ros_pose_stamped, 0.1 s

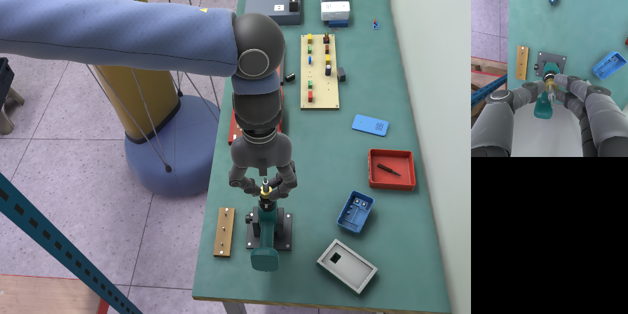R 849 -439 982, -1 0 -100, 80 60 0, 12, tips 0 -18 176, 15 17 177, -15 17 177. Base. Camera 1122 -799 1712, -41 43 -80, 81 57 -10
pose: {position: {x: 0.8490, y: -0.4390, z: 0.9818}, orientation: {x: -0.447, y: -0.895, z: 0.001, w: 0.003}}
gripper: {position: 0.0125}
thumb: {thumb_x: 0.0000, thumb_y: -0.0182, thumb_z: 0.1758}
index: {index_x: 0.0152, index_y: 0.0167, index_z: 0.1774}
middle: {middle_x: -0.0152, middle_y: 0.0169, middle_z: 0.1773}
base: {forward: 0.0000, left: 0.0000, turn_left: 0.000}

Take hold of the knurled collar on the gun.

pose: {position: {x: 0.8486, y: -0.4363, z: 0.9811}, orientation: {x: -0.623, y: -0.782, z: 0.000, w: 0.004}}
gripper: {position: 0.0000}
thumb: {thumb_x: 0.0000, thumb_y: -0.0062, thumb_z: 0.1710}
index: {index_x: 0.0152, index_y: 0.0072, index_z: 0.1739}
middle: {middle_x: -0.0152, middle_y: 0.0088, middle_z: 0.1738}
base: {forward: 0.0000, left: -0.0001, turn_left: 0.000}
